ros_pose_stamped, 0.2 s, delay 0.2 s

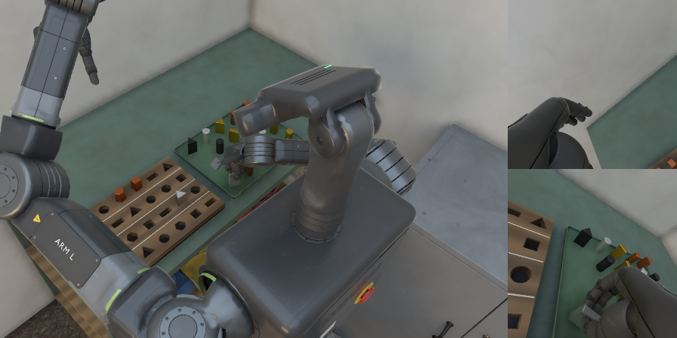R 398 -232 50, 0 0 -100, 94 -35 0, 7, tips 15 36 123, 23 58 125, 6 57 125, -10 40 63, -21 39 56. L 565 49 454, 0 0 -100, -100 0 0, 96, tips 15 12 123, 21 -106 124, 4 -106 125, -13 -107 122, -28 -104 102. Base. Camera -172 323 992, 44 -49 -75, -69 -72 7
right_pose: {position: {x: 0.3984, y: -0.2324, z: 0.0496}, orientation: {x: -0.821, y: -0.571, z: 0.000, w: 0.001}}
right_gripper: {position: 0.0066}
right_thumb: {thumb_x: 0.0154, thumb_y: 0.0360, thumb_z: 0.1235}
right_index: {index_x: 0.0233, index_y: 0.0581, index_z: 0.1249}
right_middle: {middle_x: 0.0057, middle_y: 0.0570, middle_z: 0.1249}
right_ring: {ring_x: -0.0099, ring_y: 0.0402, ring_z: 0.0628}
right_little: {little_x: -0.0210, little_y: 0.0391, little_z: 0.0562}
left_pose: {position: {x: 0.5654, y: 0.0495, z: 0.4542}, orientation: {x: 0.707, y: -0.707, z: 0.000, w: 0.000}}
left_gripper: {position: 0.0960}
left_thumb: {thumb_x: 0.0151, thumb_y: 0.0120, thumb_z: 0.1231}
left_index: {index_x: 0.0211, index_y: -0.1057, index_z: 0.1242}
left_middle: {middle_x: 0.0040, middle_y: -0.1062, middle_z: 0.1253}
left_ring: {ring_x: -0.0125, ring_y: -0.1069, ring_z: 0.1215}
left_little: {little_x: -0.0281, little_y: -0.1044, little_z: 0.1022}
base: {forward: 0.0000, left: 0.0000, turn_left: 0.000}

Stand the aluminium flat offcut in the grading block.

right_pose: {position: {x: 0.3988, y: -0.2316, z: 0.0724}, orientation: {x: -0.821, y: -0.571, z: 0.000, w: 0.001}}
right_gripper: {position: 0.0000}
right_thumb: {thumb_x: 0.0173, thumb_y: 0.0576, thumb_z: 0.1151}
right_index: {index_x: 0.0214, index_y: 0.0462, index_z: 0.1199}
right_middle: {middle_x: 0.0058, middle_y: 0.0459, middle_z: 0.1198}
right_ring: {ring_x: -0.0098, ring_y: 0.0401, ring_z: 0.0588}
right_little: {little_x: -0.0207, little_y: 0.0393, little_z: 0.0534}
left_pose: {position: {x: 0.5652, y: 0.0496, z: 0.4543}, orientation: {x: 0.707, y: -0.707, z: 0.000, w: 0.000}}
base: {forward: -0.0001, left: -0.0001, turn_left: 0.000}
